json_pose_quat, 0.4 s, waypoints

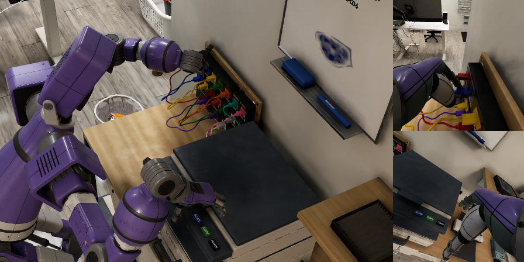R 340 -481 459, 0 0 -100, 100 0 0, 96, tips 15 -12 123, 21 106 124, 4 106 125, -13 107 122. L 678 272 249, 58 10 -81, 29 -95 9, 2, tips 11 -35 124, 19 -58 126, 7 -45 62, -10 -43 56. Base. Camera -61 -1308 1675, 30 64 -71, 92 -38 4
{"right": {"position": [0.340, -0.481, 0.459], "rotation": [0.000, -0.707, -0.707, 0.000], "gripper": 0.096, "thumb": [0.015, -0.012, 0.123], "index": [0.021, 0.106, 0.124], "middle": [0.004, 0.106, 0.125], "ring": [-0.013, 0.107, 0.122]}, "left": {"position": [0.678, 0.272, 0.249], "rotation": [0.005, -0.938, -0.152, -0.310], "gripper": 0.002, "thumb": [0.011, -0.035, 0.124], "index": [0.019, -0.058, 0.126], "middle": [0.007, -0.045, 0.062], "ring": [-0.010, -0.043, 0.056]}, "base": [0.000, 0.000, 0.000]}

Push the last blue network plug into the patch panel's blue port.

{"right": {"position": [0.341, -0.481, 0.459]}, "left": {"position": [0.689, 0.269, 0.249], "rotation": [0.017, -0.932, -0.194, -0.306], "gripper": 0.000, "thumb": [0.017, -0.068, 0.108], "index": [0.023, -0.022, 0.106], "middle": [0.006, -0.045, 0.063], "ring": [-0.010, -0.043, 0.055]}, "base": [0.000, 0.000, -0.001]}
